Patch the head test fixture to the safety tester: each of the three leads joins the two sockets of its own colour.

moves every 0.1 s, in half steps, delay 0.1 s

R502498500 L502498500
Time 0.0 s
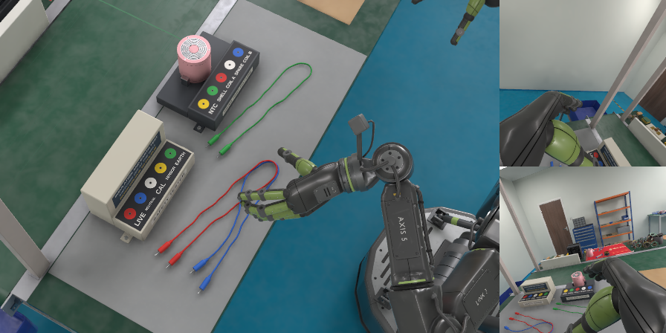C565 R607786474430554453433474570096t515488623i521606624m504606625r487607622l472604602e696817523 L515770374428551547559508581096t515512623i521394624m504394625r487393622l472396602e581773303

B501503501
B505510504
B509520508
B513531511
B517540514
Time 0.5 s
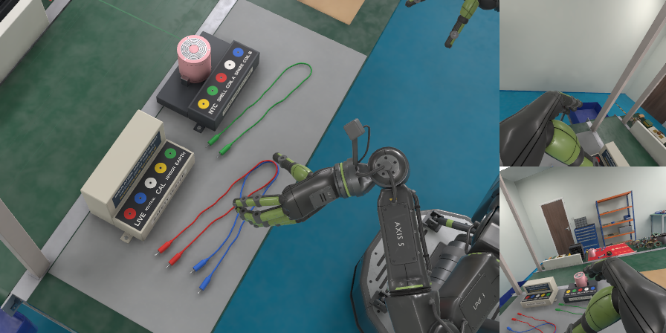C565 R601786471430553452432474569096t515488623i521606624m504606625r487607622l472604602e690817521 L512769370427551546557509582096t515512623i521394624m504394625r487393622l472396602e578773300

B520548518
B523553520
B524557521
B525560522
B525561523
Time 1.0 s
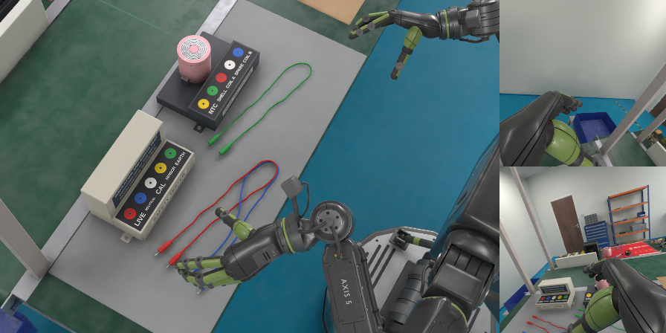C565 R568786449434554447427475564096t515488623i521606624m504606625r487607622l472604602e657817507 L486770341424551540551508585096t515512623i521394624m504394625r487393622l472396602e560773278

B525560523
B524557521
B522552519
B519545517
B516538514
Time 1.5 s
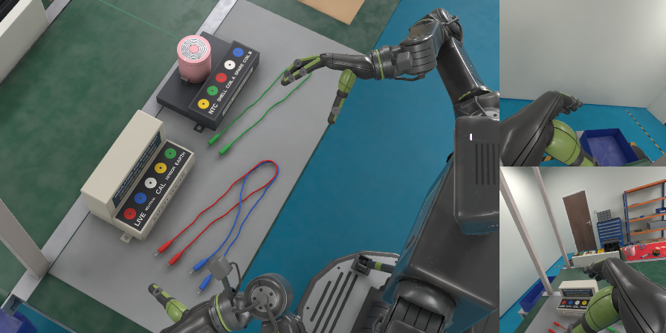C565 R535786422439554442422475558096t515488623i521606624m504606625r487607622l472604602e619817487 L462771308422552534544508589096t515512623i521394624m504394625r487393622l472396602e540773251

B513529511
B509519507
B504509504
hold
hold
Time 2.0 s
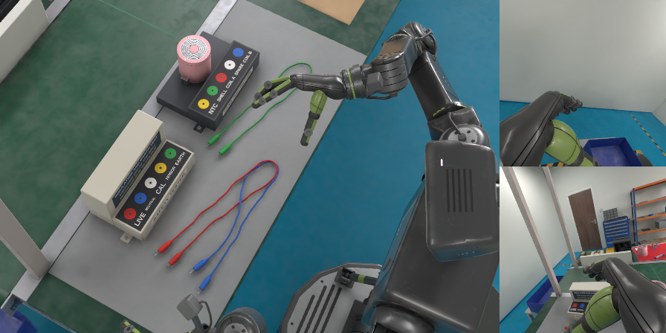C565 R524786411441554440421475555096t515488623i521606624m504606625r487607622l472604602e603817478 L454770296421552532542508591096t515512623i521394624m504394625r487393622l472396602e533772239

hold
hold
hold
hold
hold
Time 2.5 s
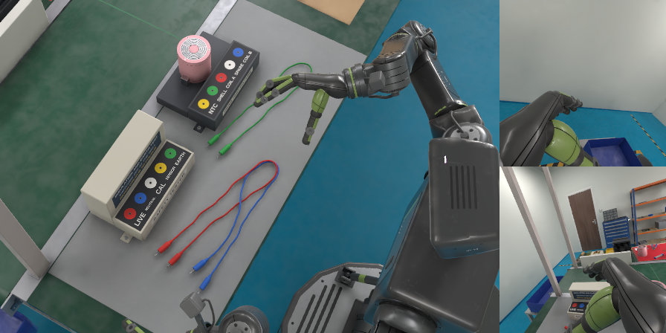C565 R524786412441554440421474555096t515488623i521606624m504606625r487607622l472604602e602817478 L455770296420551532542508591096t515512623i521394624m504394625r487393622l472396602e533773239

hold
hold
Rm500497500
Ri498500500m500480498r500487501l500497502
Ri496500500m501453483r500460494l502476507
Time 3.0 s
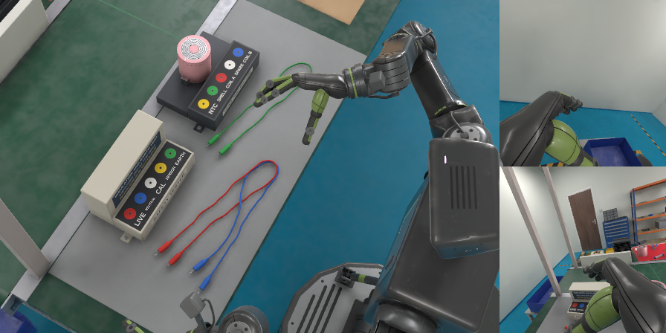C565 R524786412441554440421474555096t515488623i521606624m504604625r487606622l472604602e602817478 L455770296420551532542508591096t515512623i521394624m504394625r487393622l472396602e533773239

Ri495500500m502444459r502439468l506444494
Rm502460454r503449451l507439465
Ri498500500m501484467r502475452l504461454
Rm501497486r501495474l502490464
Rl500501488
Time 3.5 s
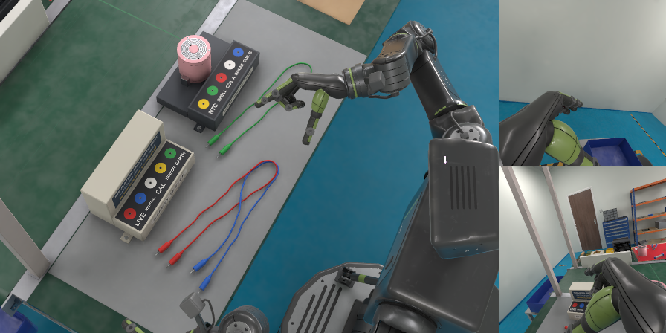C565 R524786412441554440421474555071t515488623i516604624m506544577r490540571l478537569e602817478 L455770296420551532542508591096t515512623i521394624m504394625r487393622l472396602e533773239

Rr500500498l501500497
R502498498r500500499l501500498
R501498494494498499500l500501497
R503500484487492495500e502502500
R505500475477488493500e506500501
R507500467470486490500e502502500
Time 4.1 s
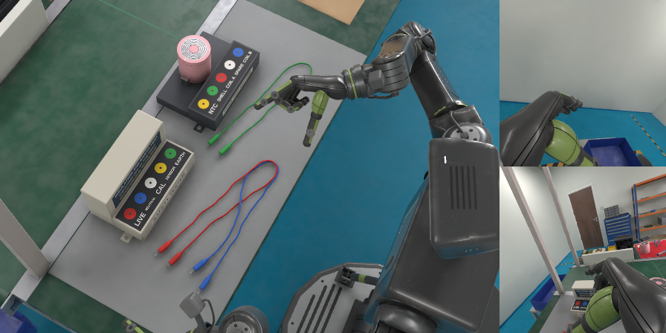C565 R524786410443552436419478554072t515488623i516605624m506544575r490540566l478539560e602817478 L455770296420551532542508591096t515512623i521394624m504394625r487393622l472396602e533773239

R511498457460482485500e502504500
R514492452451480481500e502504500
R517488448442478476500e502506500
R519480447433476470500e502504500
R522470452424474464500e502506498
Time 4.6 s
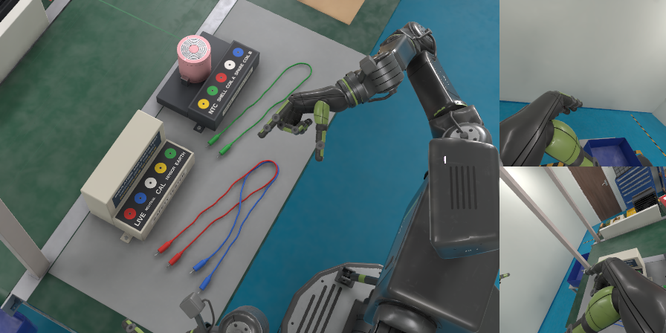C565 R528784397463526411410512541072t515488623i516605624m506544575r490540566l478539560e602818477 L455770296420551532542508591096t515512623i521394624m504394625r487393622l472396602e533773239

R522460462415474458500e508508500
R518450471408474450500e504508499
R511442486404476443500e502508498
R501438504397476435500e503508496
R487436524392476428500e504510499
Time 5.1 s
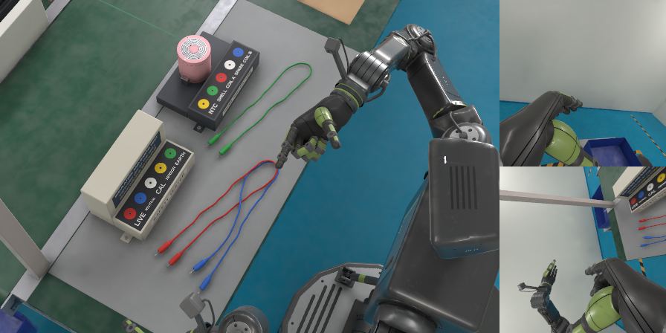C565 R533768387482451415428566478072t515488623i516605624m506544575r490540566l478539560e603820477 L455770296420551532542508591096t515512623i521394624m504394625r487393622l472396602e533773239

R471442543387476423500e502510498
R456454562384476420500e506510499
R440472579382476418500
R426496591379478415500
R418524597377482415500
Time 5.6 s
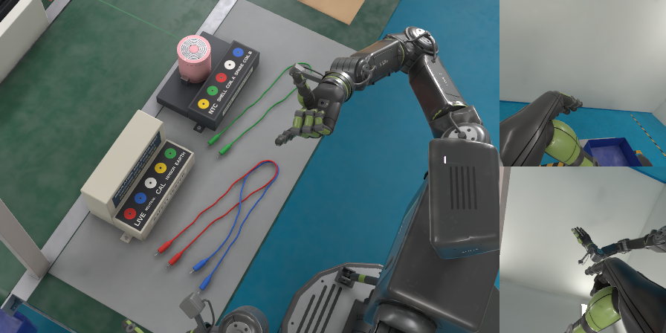C565 R522755403445419478480538410072t515488623i516605624m506544575r490540566l478539560e604822477 L455770296420551532542508591096t515512623i521394624m504394625r487393622l472396602e533773239

R415550601376486417500
R420578598378490421500
R428602591379496424500e503512496
R440622581383504426500e504506499
R457634569388510431500e504504499
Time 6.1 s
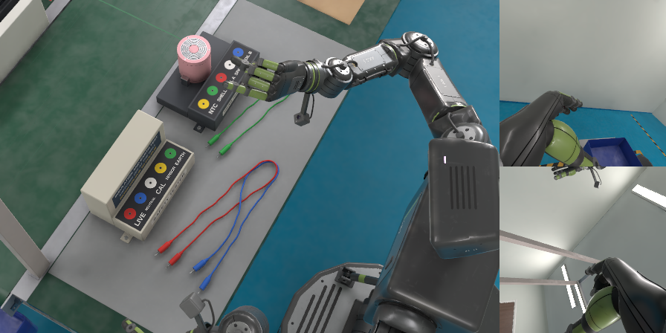C565 R498776432405492529482437424072t515488623i516605624m506544575r490540566l478539560e605825476 L455770296420551532542508591096t515512623i521394624m504394625r487393622l472396602e533773239

R474642556393516435500e504506499
R491644545401522436500e504506499
R506638532410526440500e502504498
R518632520420530444500e502504498
R528620512429530448500e500504498
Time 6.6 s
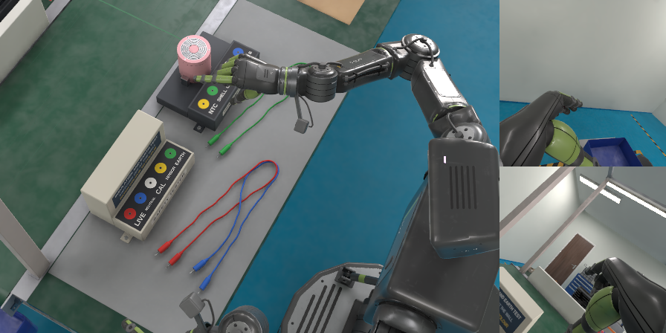C565 R492818445428569510431428509072t515488623i516605624m506544575r490540566l478539560e607826476 L455770296420551532542508591096t515512623i521394624m504394625r487393622l472396602e533773239

R533606507440530453500e502502500
R538588502452530457500e500502500
R539572498461526463500e500504498
R535560497468522469500e500504498
R529546498475518474500
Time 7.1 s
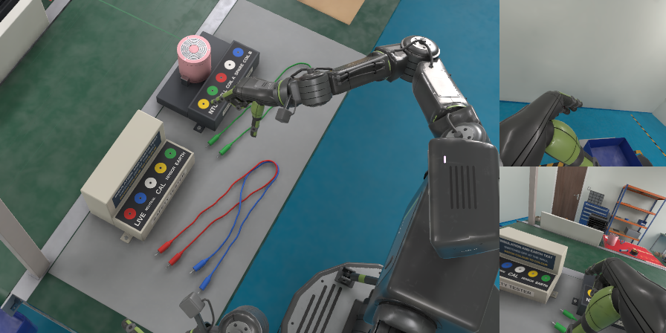C565 R503847445462590480421479557072t515488623i516605624m506544575r490540566l478539560e608828475 L455770296420551532542508591096t515512623i521394624m504394625r487393622l472396602e533773239

R523532497483514482500
R515518497490508488500
hold
R502498500
R502498500500500500500
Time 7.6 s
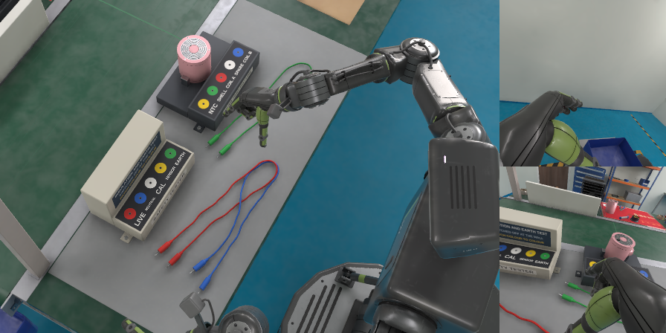C565 R508855444473592470426500567072t515488623i516605624m506544575r490540566l478539560e608829475 L455770296420551532542508591096t515512623i521394624m504394625r487393622l472396602e533773239

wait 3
R502496500
hold
R502496500
hold
hold
R502500500t500501500i500499500
R500512500500498500500t500512501i500489501
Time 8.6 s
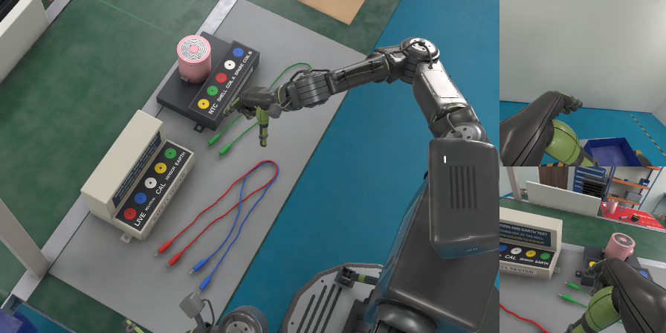C565 R508855444473592470426500567071t515488623i516605624m506544575r490540566l478539560e608828475 L455770296420551532542508591096t515512623i521394624m504394625r487393622l472396602e533773239

R494530501500496500500i500488501
R487550501t500513499i499485495e499514494
R485566501t500511494i500486488
R482570500500502502500t500513486i500486483
R478568499500504502500t500512485i501489488
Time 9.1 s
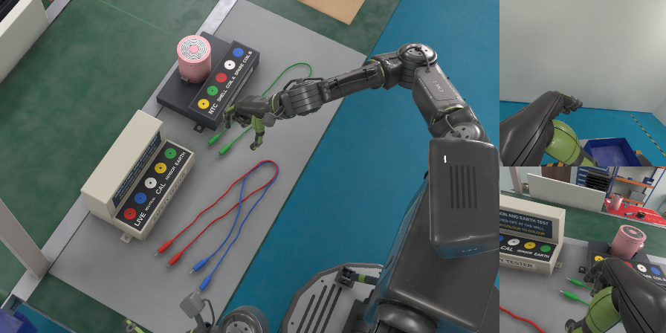C565 R505867445474592470425500566042t515506621i515583617m506544575r490540566l478539560e607832474 L455770296420551532542508591096t515512623i521394624m504394625r487393622l472396602e533773239

R480554500t501511488i501490494
R486538499500502500500t502512494i502490499
R494518501t501508498i501495500
Rt501510499i501495500
Rt500501500i500497499m500500499
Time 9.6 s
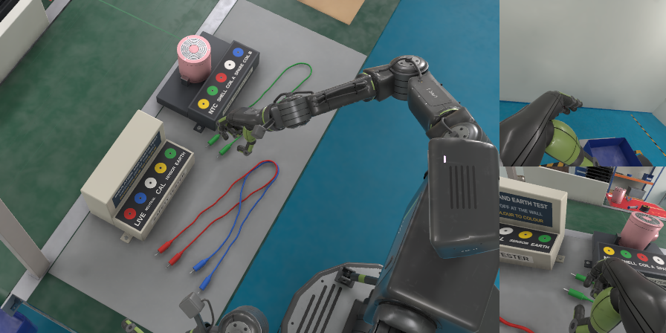C565 R501879444473592470426500567018t517523607i517569608m506544575r490540566l478539560e605838470 L454770296420552532542508591096t515512623i521394624m504394625r487393622l472396602e533773239

Rt500506497i501489495m500500497r500501498l501500498
Rt500499500i500498500m499500500r500501500l501500500
R502498500t501502500m500500501r500500501
R502500500t500503499i500498500m500500501r500499500l500500501
R496508499502502498500t500502501i500501501r500499500
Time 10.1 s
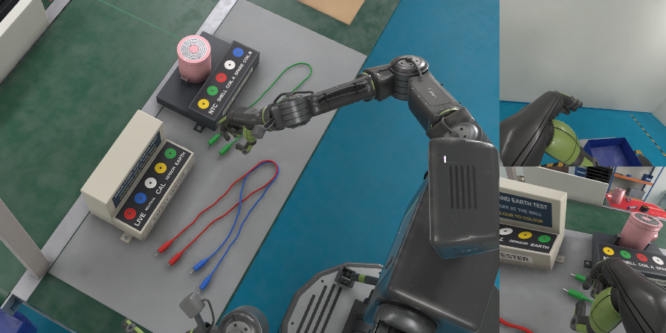C565 R501878444473592470426500568011t517528606i518564607m506543574r490540566l479539559e605838470 L455770296420551532542508591096t515512623i521394624m504394625r487393622l472396602e533773239

R492516498t500500501
R492520498502502498500t500499501
R494524501502502498500m500500501
R495526503502502498500r500501500
R495524503
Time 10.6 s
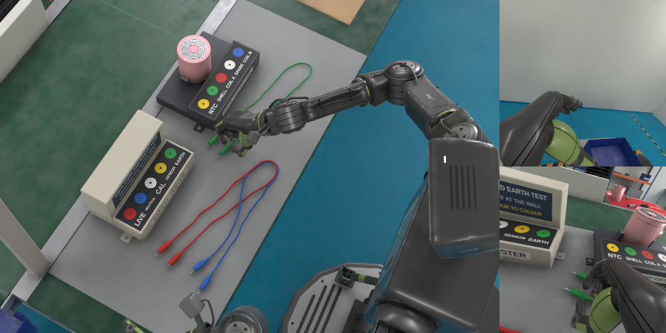C565 R499884444474593473428500569010t517529606i518565608m506543574r490540566l479539560e602841468 L454770296420552532542508591096t515512623i521394624m504394625r487393622l472396602e533773239

R495520505
R496514507e496500501
R499510506
R499506504
hold
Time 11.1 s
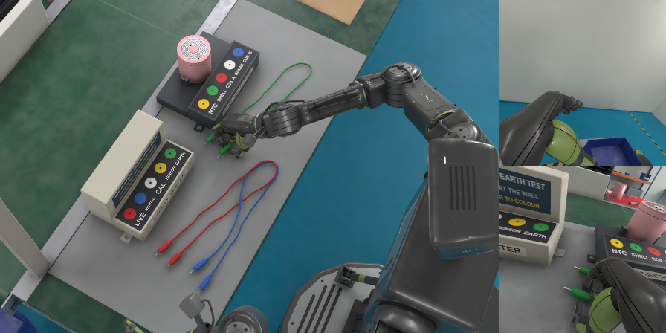C565 R497888446474593473428500569010t517529606i518564608m506543575r490540566l479539560e601842467 L455770296420552532542508591096t515512623i521394624m504394625r487393622l472396602e533773239

Ri499501500
R502504500
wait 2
Rt500504501i500496500
hold
Ri501495500
Rt500503500i501495500
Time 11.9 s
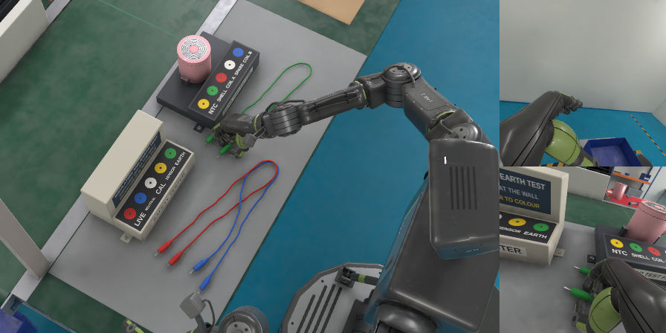C565 R497888446474593473428500569007t518531606i518562608m506543575r490540566l479539560e601842467 L455770296420551532542508591096t515512623i521394624m504394625r487393622l472396602e533773239

Ri501495500
Rt499502500i500495500
Rt499501499i500498499m500500499
Rt500507496i501493496m500500497r500500498l500500498
Rt501513493i502489492r500500497
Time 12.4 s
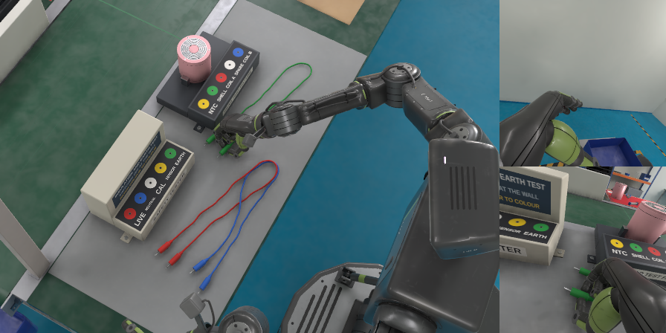C565 R497888446474593473428499569002t518533606i518557608m506543574r490540566l479539560e601842467 L455770296420551532542508591096t515512623i521394624m504394625r487393622l472396602e533773239

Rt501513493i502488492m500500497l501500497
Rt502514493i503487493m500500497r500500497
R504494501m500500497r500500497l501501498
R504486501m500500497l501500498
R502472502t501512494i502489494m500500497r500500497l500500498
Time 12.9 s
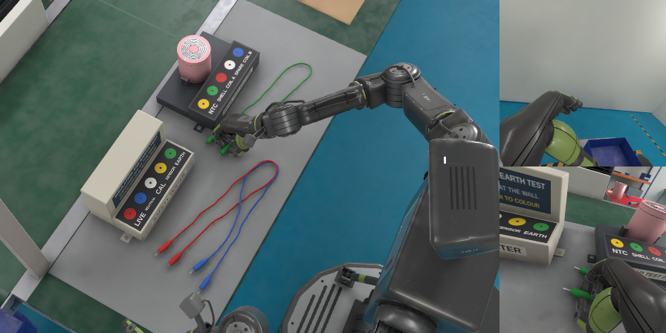C565 R497888445474593473428500569000t518535605i519556607m506544570r490540562l479540556e601842467 L455770296420551532542508591096t515512623i521394624m504394625r487393622l472396602e533773239

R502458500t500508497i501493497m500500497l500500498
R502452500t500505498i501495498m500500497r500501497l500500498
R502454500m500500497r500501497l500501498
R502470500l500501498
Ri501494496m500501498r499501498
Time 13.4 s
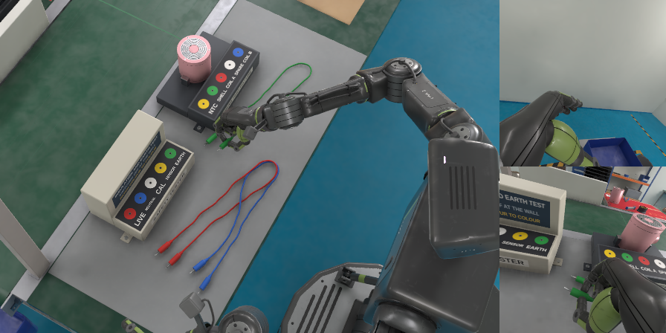C565 R497879446474593473428500569000t518535606i519556608m507544565r490541558l479540553e601839469 L455770296420551532542508591096t515512623i521394624m504394625r487393622l472396602e533773239

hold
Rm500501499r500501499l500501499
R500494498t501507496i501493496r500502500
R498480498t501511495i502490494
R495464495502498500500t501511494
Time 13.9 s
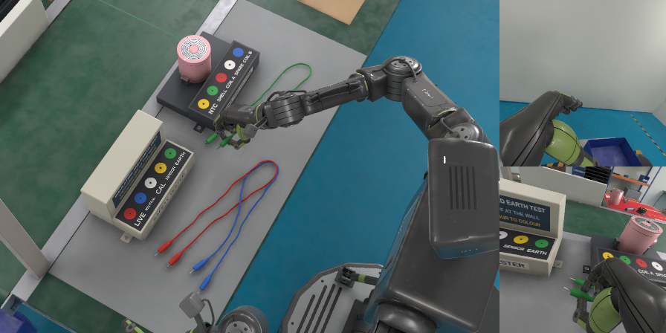C565 R497877446474593473428500569001t518535606i519556608m507545563r490542556l478542551e600838469 L455770296420551532542508591096t515512623i521394624m504394625r487393622l472396602e533773239

R486458491510492500500t501512494i502488493
R479460485520486500500r500500499
R477468483527484499500e462480496
R477474483531482500500
R477478485533480501500t503513493
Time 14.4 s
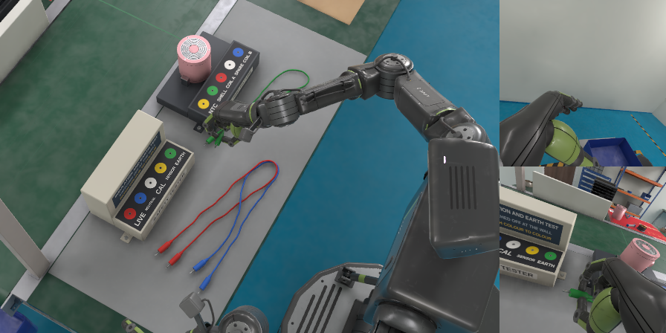C565 R493868443476596483422492562000t517535606i524555608m507545563r490543556l478542551e593835469 L455770296420551532541508591096t515512623i521394624m504394625r487393622l472396602e533773239

R477482483531478500500
R475482483531480500500
R475484481533480501500
R475486483533480501500t504513492i497488492
R477486485531482500500
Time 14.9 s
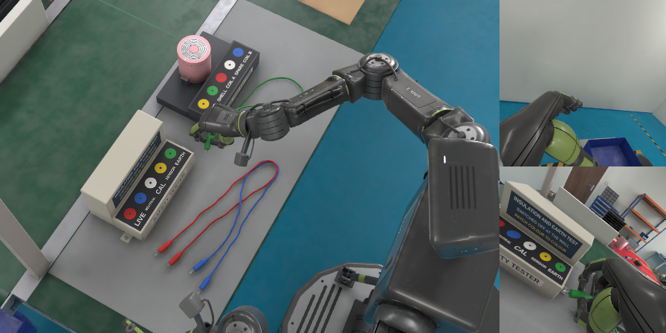C565 R485863439477597508412476540000t517535607i524555608m507545563r490543556l478542551e584832466 L454770296420552532541508591096t515512623i521394624m504394625r487393622l472396602e533773239

R477486483531482500500
R479488483533482499500t503513493i501488493
R481488486533482499500e473482490
R480490488531482500500e477480493
R482490490531482500500e479486492
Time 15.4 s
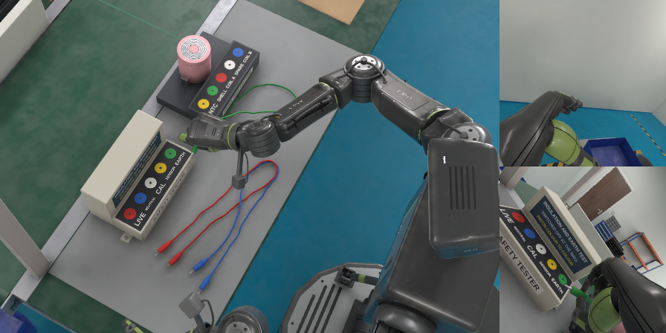C565 R479860435475591533406469515000t520535606i519556608m507545563r490543556l478542551e576828463 L454770296420552532541508591096t515512623i521394624m504394625r487393622l472396602e533773239

R484490488533482499500
R486492491533482499500
R486492491531482498500
R485492493531482498500
R485492495533482499500
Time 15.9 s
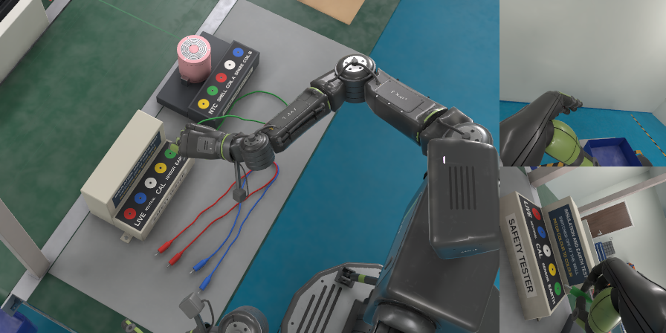C565 R473857433469578554405469489000t520535606i519556608m507545563r490543556l478542551e570825460 L454770296420552532542508591096t515512623i521394624m504394625r487393622l472396602e533773239

R487492495533482497500
R488494498533484497500
R488494499533484497500e487482495
R487496501531484496500e487480495
R487496503531484496500
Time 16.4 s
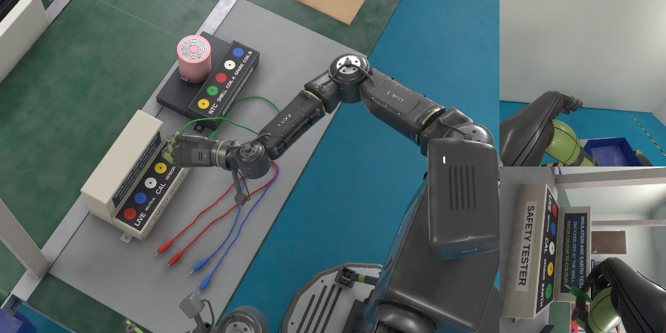C565 R468855433460557572409481464000t520535606i519556608m507545563r490543556l478542551e566820458 L454770296420552532542508591096t515512623i521394624m504394625r487393622l472396602e533773239

R489502506532484494500
R488508510530486494500
R487512516526488495500
R488518520517490497500
R488522520511494498500
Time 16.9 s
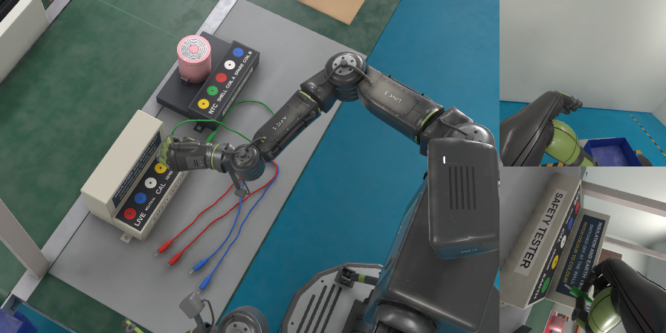C565 R464856435453539579414496450000t520535606i519556608m507545563r490543556l478542551e565818457 L454770296420551532542508591096t515512623i521394624m504394625r487393622l472396602e533773239

R493514513
R499504504t500513493
hold
hold
hold
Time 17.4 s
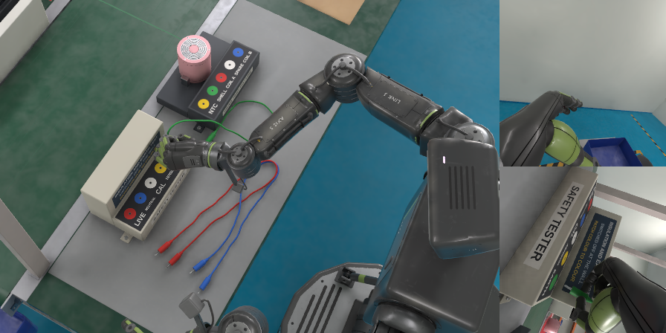C565 R462859437451536579415500447000t519535606i519556608m507545563r490543556l478542551e565820457 L454770296420552532542508591096t515512623i521394624m504394625r487393622l472396602e533773239

hold
hold
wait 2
R502502500504500499500
R502508500509500498500
R502512498509500498500
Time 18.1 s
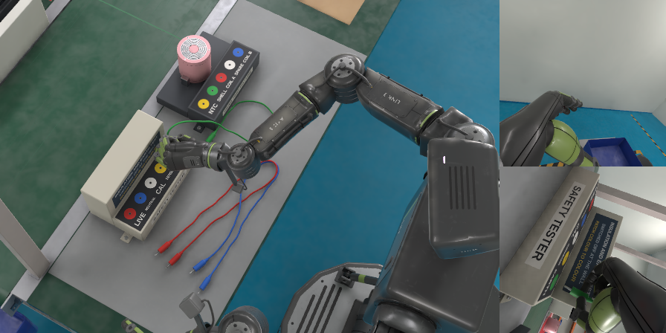C565 R462860437451534580415502448000t519535606i519556608m507545563r490543556l478542551e564820456 L454770296420551532542508591096t515512623i521394624m504394625r487393622l472396602e533773239

R502510498507500497500
R502508500
R502510500
R502510500e496498497
R504508501e496500497
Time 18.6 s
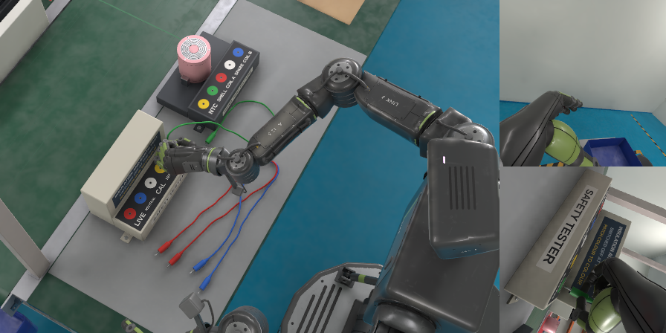C565 R462863437452532581415505448000t519535606i519556608m507545563r490543556l478542551e563821455 L454770296420552532542508591096t515512623i521394624m504394625r487393622l472396602e533773239

R502506500
R502506500
R502504500t501514493i503487491
Rt501512494i502488492
Rt502515492i503486490
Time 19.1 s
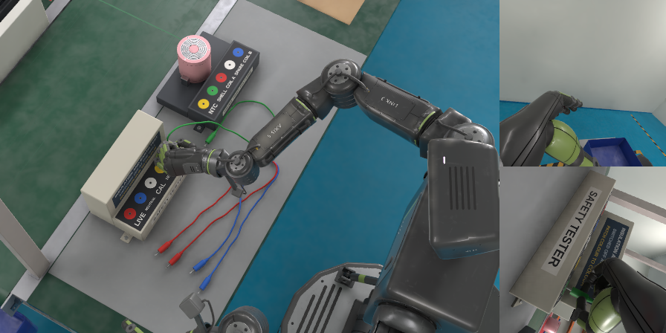C565 R461865437452532581415505448000t518535606i519556608m507545563r490543556l478542551e563822455 L455770296420551532542508591096t515512623i521394624m504394625r487393622l472396602e533773239

Rt502517490i503483488
Rt502520488i502480484
Rt503522486i504478483
Rt504524484i505477481
Rt504525483i506476480
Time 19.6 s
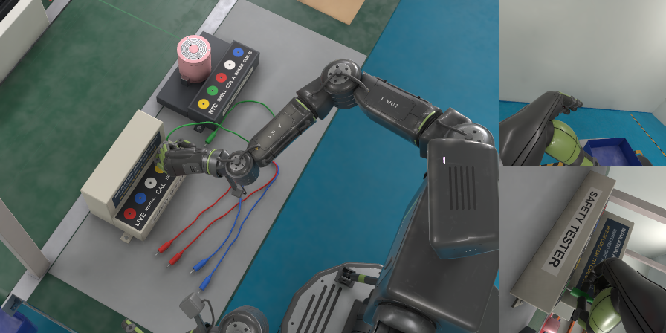C565 R461865437452532581415505448000t518536606i519556608m507545563r490543556l478542551e563822455 L455770296420551532542508591096t515512623i521394624m504394625r487393622l472396602e533773239

hold
hold
hold
hold
hold
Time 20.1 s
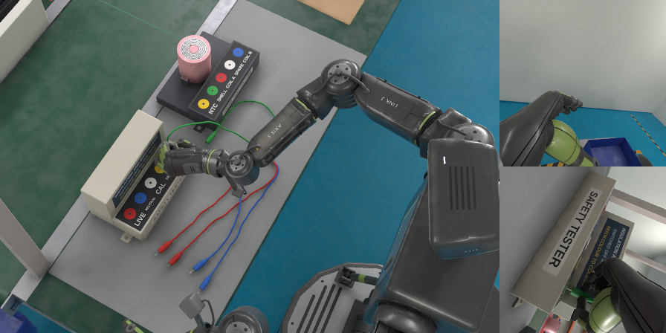C565 R462865437452532581415505448000t518536606i519556608m507545563r490543556l478542551e563822455 L455770296420551532542508591096t515512623i521394624m504394625r487393622l472396602e533773239

R504502501500500502500
R506504499497500504500
R508512500
R506520501
R505524503
R510528502
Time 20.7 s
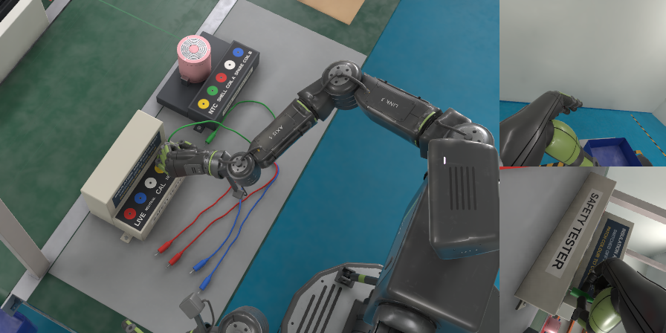C565 R462866437451532581415502448000t518536606i518556608m507545563r490543556l478542551e564823455 L455770296420551532542508591096t515512623i521394624m504394625r487393622l472396602e533773239

R510528502
R507528504
R509522504
R509522506
hold
